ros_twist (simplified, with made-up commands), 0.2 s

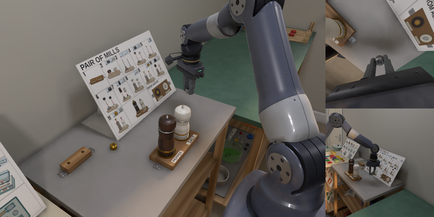R 495 -308 113, -1 0 -100, 91 -41 -1, 24. Base. Camera 95 489 648, 45 -68 -58, -83 -55 1

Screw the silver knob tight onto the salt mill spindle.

twist: {linear: {x: -0.029, y: 0.109, z: 0.129}, angular: {x: 0.01, y: -0.02, z: 1.72}}
gripper: {position: 0.000}
cmd_vel: {linear: {x: 0.000, y: 0.000}, angular: {z: 0.00}}
